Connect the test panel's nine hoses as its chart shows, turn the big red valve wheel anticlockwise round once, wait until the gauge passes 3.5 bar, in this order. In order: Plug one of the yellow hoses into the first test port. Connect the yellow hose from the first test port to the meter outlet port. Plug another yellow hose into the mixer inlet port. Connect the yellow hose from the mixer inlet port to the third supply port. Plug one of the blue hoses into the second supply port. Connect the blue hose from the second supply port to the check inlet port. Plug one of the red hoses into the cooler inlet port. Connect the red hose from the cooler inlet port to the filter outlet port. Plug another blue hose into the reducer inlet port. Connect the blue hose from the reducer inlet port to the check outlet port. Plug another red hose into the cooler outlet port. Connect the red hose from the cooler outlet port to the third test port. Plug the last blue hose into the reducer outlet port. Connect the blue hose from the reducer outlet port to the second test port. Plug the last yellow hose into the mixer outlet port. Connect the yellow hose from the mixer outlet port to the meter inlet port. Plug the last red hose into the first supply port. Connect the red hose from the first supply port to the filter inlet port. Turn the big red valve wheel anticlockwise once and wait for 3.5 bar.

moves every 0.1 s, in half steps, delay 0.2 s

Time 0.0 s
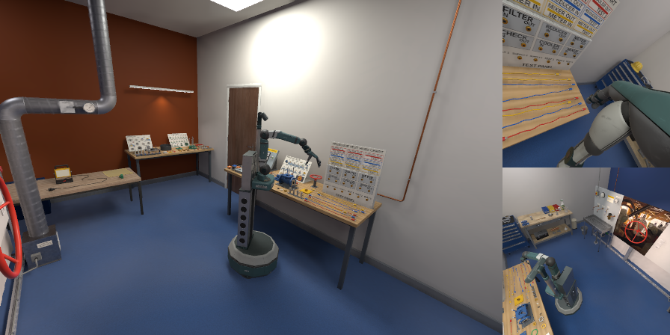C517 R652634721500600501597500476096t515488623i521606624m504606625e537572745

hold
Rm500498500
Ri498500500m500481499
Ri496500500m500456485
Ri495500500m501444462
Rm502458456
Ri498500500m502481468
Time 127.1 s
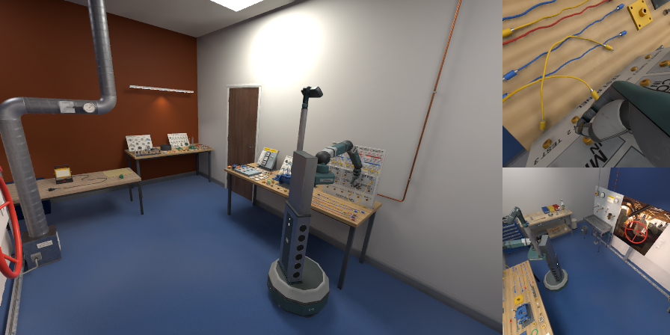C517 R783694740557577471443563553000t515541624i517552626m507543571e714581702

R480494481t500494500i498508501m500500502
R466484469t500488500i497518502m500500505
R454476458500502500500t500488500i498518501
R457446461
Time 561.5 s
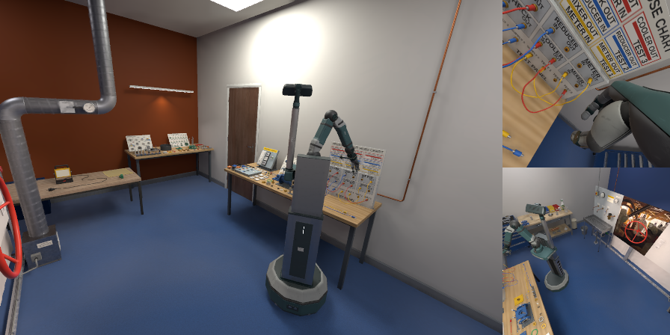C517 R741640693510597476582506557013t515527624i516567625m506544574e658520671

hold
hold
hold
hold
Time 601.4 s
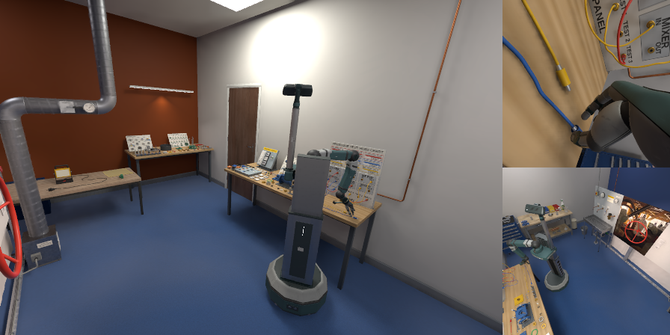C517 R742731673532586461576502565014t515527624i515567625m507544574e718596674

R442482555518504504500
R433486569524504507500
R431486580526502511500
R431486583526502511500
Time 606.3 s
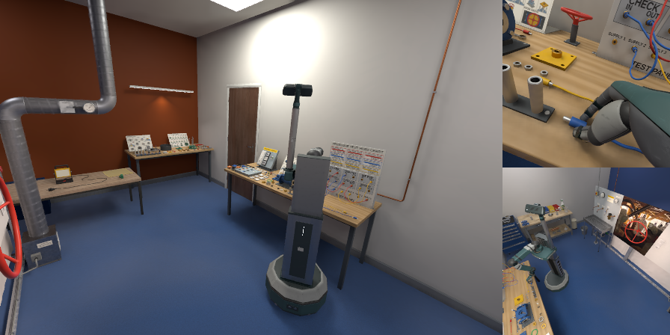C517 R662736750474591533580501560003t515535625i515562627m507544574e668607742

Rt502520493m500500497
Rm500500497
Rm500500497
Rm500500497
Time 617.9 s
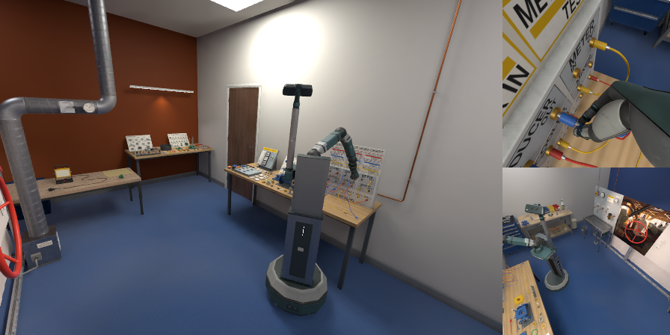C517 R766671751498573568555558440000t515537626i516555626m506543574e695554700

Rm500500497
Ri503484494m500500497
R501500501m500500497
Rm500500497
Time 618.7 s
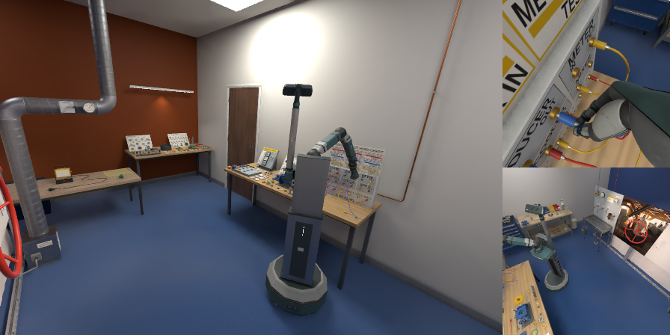C517 R766671750498573568555558440000t516538626i519554627m506544568e695554700

R517494517
R519494518m500501498
R517494520
R516494521
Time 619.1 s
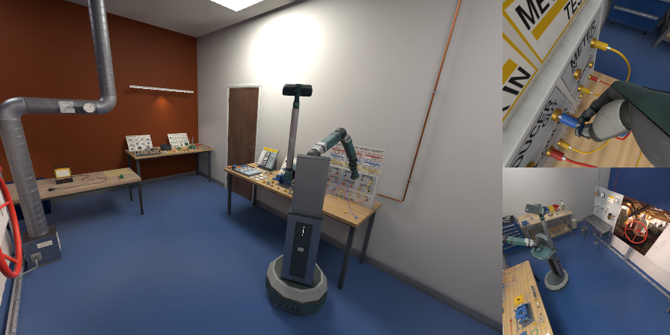C517 R767671751498573568555558440000t512539625i518555627m506544564e695556700

R516492524
R515494522
R513494518
R513494518
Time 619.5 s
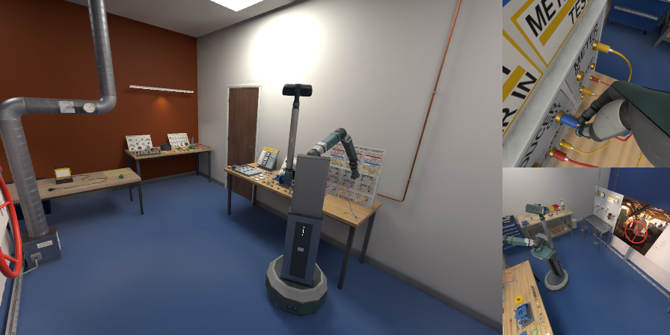C517 R768670752497573568555558440000t512539625i518555627m506545564e695556701

hold
hold
R509494514t504514495i501483494
R504494510t504503498i500494497m500499504
R502496507t503492499i498508499m500499509
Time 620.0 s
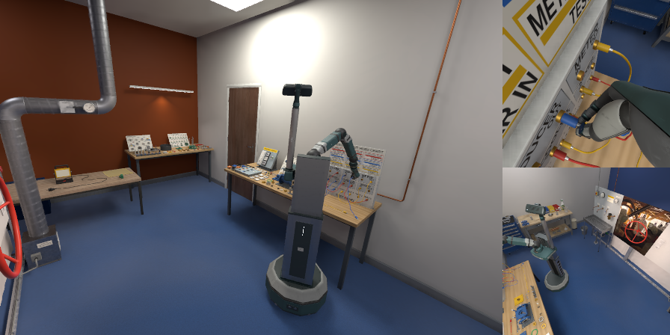C517 R768670752497573568554558439000t512539625i518556627m506545564e695556701

R497496503501500499500t504487500i499510499m500500507
R496496499t502486500i499510498m500500504
R493494493t501492500i500508498m500500502
R494488486t500498500i500503500m500500502
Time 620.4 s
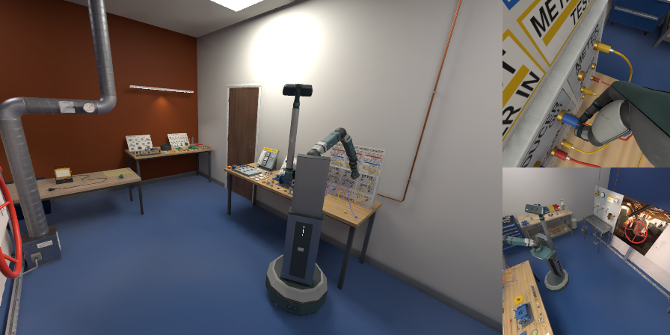C517 R768669753498573568555558440004t515534624i515562626m506544571e695555701

R495482479499500499500i500500501m500500502
R495474470m500500502
R494466463499500499500
R481468462
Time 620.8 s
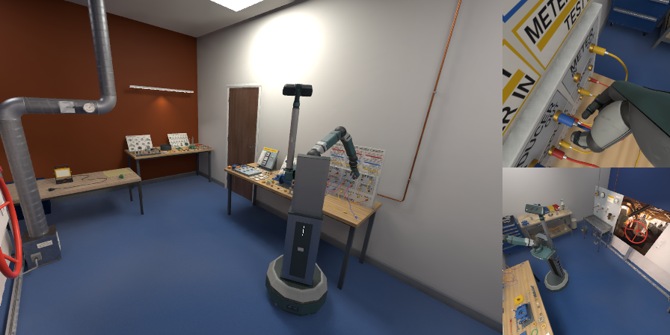C517 R767666749499573568555557440014t515527624i515568626m506544573e693550697

R470478460497496497500
R467502448493482493500
R468526435486468489500
R473540427481460485500
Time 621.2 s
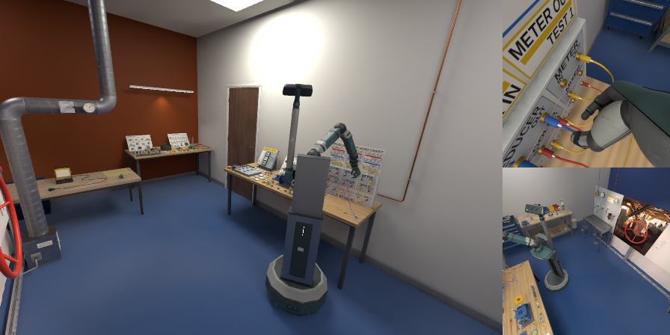C517 R762661740499574567559555440014t515527624i515567626m506544574e689543692

R475546425480456481500
R473550424477454481500
R473550424476454482500
R473550424474456483500
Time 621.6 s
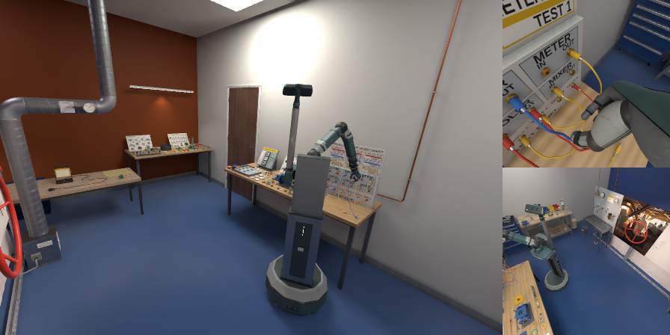C517 R756670723490584554581538455014t515527624i515567626m506544574e691543687

R473550424473456482500
R473550424473456482500
R470554424470458482500
R472562426470460485500
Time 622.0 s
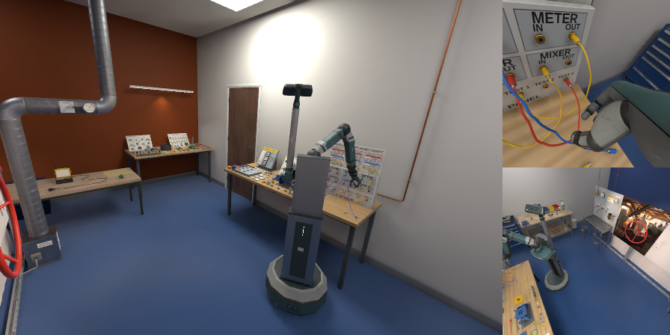C517 R751680708487593535595522477014t515527624i515567626m506544574e695545683

R473574430469460486500
R476584435470464485500
R476592438471468486500
R479592447476474491500
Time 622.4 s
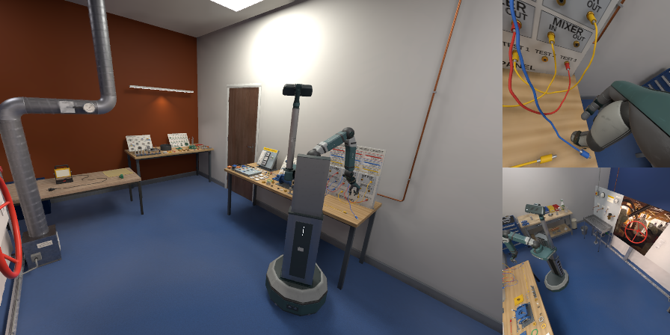C517 R745694692492599510600508505014t515527624i515567626m506544574e702554678

R484588456480478492500
R488578472486486495500
R496564487494494497500
R499546496
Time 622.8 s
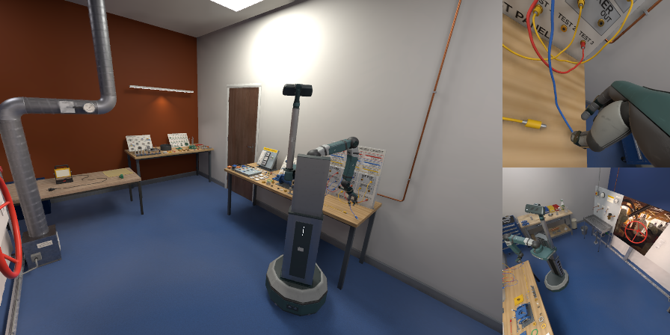C517 R740716679501599489597502526014t515527624i515567626m506544574e714576674

R499530499
R499514499
hold
hold
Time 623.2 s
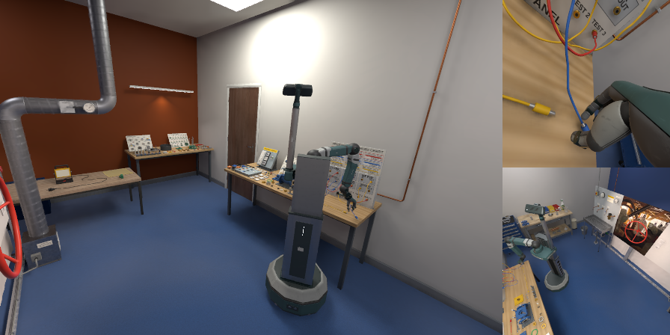C517 R740725678501599488596502527014t515527624i515567626m506544574e716584673

R504500499503506500500
R508500494507512501500
R510500490510518501500
R511498488513522501500
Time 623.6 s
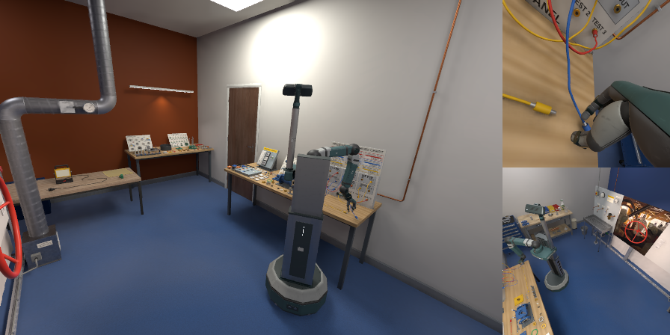C517 R740725678501599489597501525014t515527624i515567626m506544574e716584673

R513500487516524501500
R514500486516526501500
R515500484516528501500
R517502483516526501500
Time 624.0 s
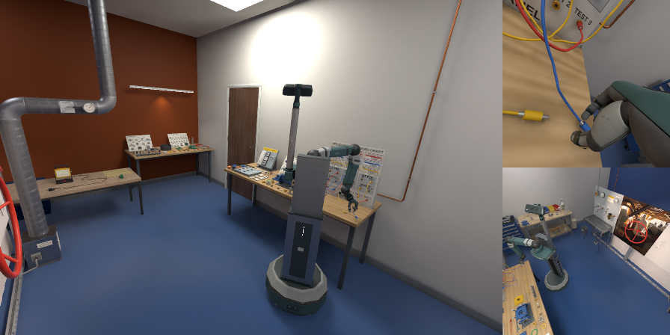C517 R743725676499600498600501510014t515527624i515567626m506544574e716584670

R519512480511522500500
R525522477508518500500
R526530475506514500500
R526532478501508499500
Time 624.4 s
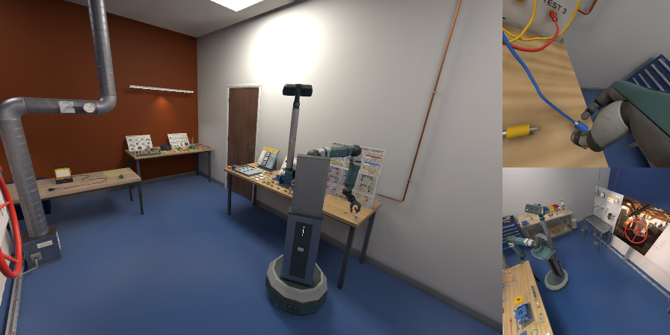C517 R746726673499600509600502491014t515527624i515567626m506544574e717586667

R517532486
R508528491
R503522494
R501516496
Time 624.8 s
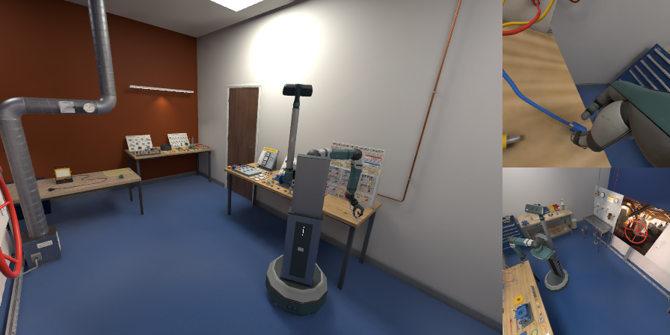C517 R752733669500599511599502484014t515527624i515567626m506544574e718593664

hold
hold
hold
Rt500505500i500495500
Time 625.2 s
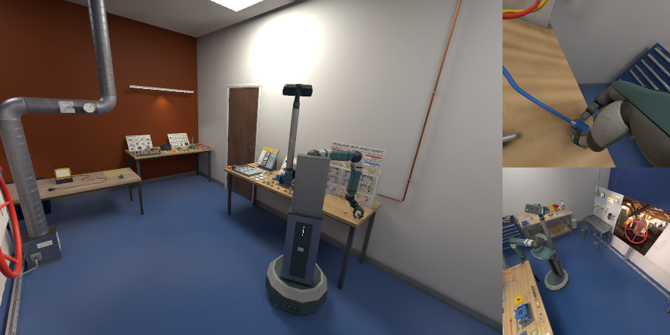C517 R752737668500599511599501484013t515527624i515567626m506544574e718596663

hold
Rt500505500i500494500
Rt500504500i500493500
R499502501t500504500i501493500
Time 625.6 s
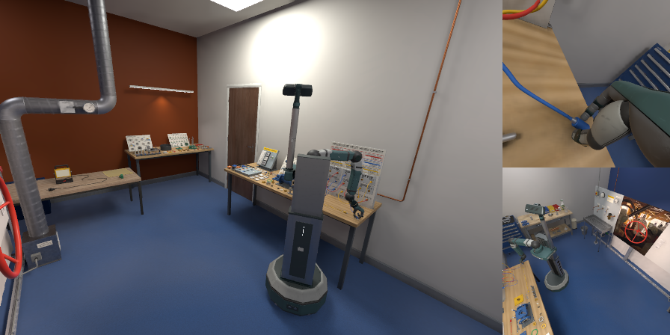C517 R752737668501599511599501484007t515531624i515563626m506544574e718596663

Rt500499500
Rt500504499i501493498m500500499
Rt501509497i502490496m500500497
Rt502514496i502488495
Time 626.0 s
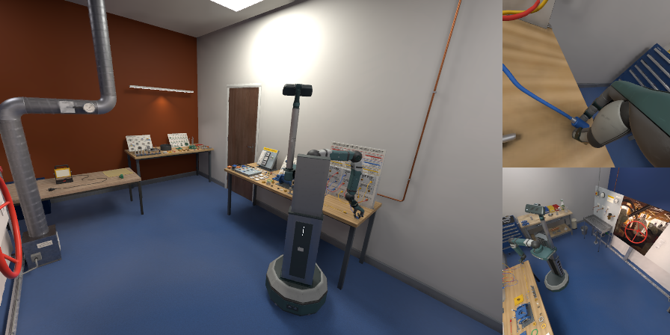C517 R752736668501599511599501484006t515531625i516560627m506544574e718596663

Rt501513496m500500497
Rt501513496i501488496m500500497
Rm500500497
Rm500500497
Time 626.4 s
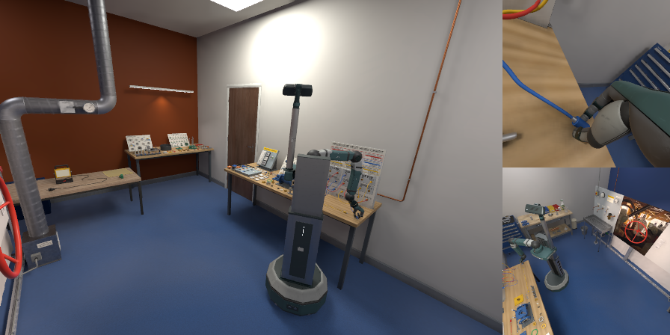C517 R752737668501599511599501484003t516533624i516559625m506544571e718597663

hold
Ri502488496m500500497
hold
R500502500499498501500
R501502501496494501500m500500497
R500500503493490502500
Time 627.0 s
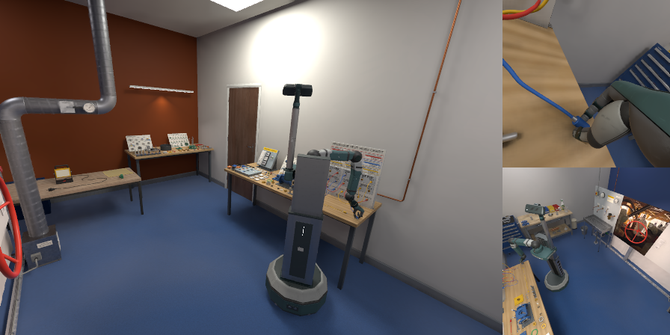C517 R752737668500599511599501484003t516533624i516559626m507544566e718596663

R500500506490486502500
R503500508487480502500m500501498
R502500510486476500500
R503500511483472500500
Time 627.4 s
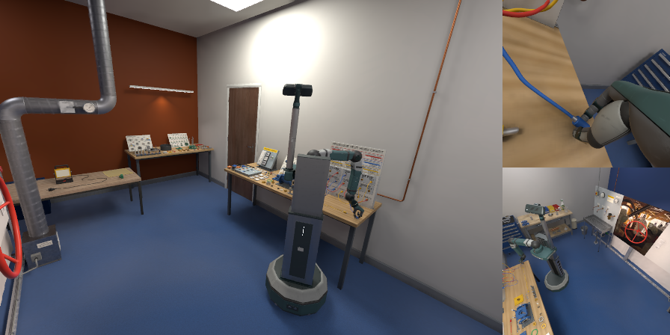C517 R752737668499600506600502491003t516533624i516559626m507544564e718596664

R506500514482472499500
R506500517483472497500
R507500518483472497500
R507502518484472496500
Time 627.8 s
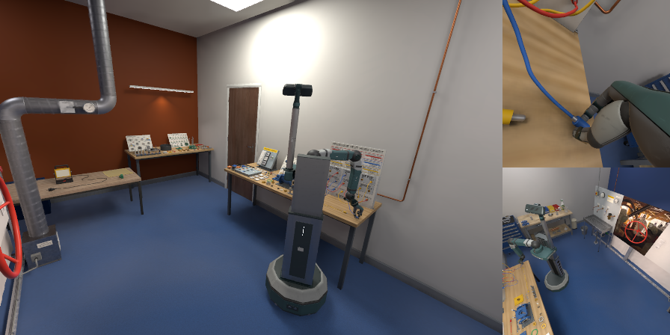C517 R753737670499600494599502511004t516533624i516559626m507545562e718596667

R506502517484474496500
R506502517483474495500
R507502518484472493500
R505502518483472492500
